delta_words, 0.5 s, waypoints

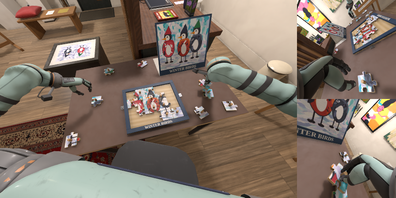R 309 453 358, 1 100 0, 68 0 74, 4, tips 13 32 105, 20 49 105, 5 49 105. L -347 416 292, 0 100 0, -77 0 -64, 26, tips 13 -20 105, 20 -58 106, 5 -59 106. Camera 529, -4 87 50, 100 4 0

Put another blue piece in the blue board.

R left 113 near 9 ccw 37 tipleft 1 close 4t501510497i499494498m501497499 L right 0 open 1t500500500i500500500m500500500
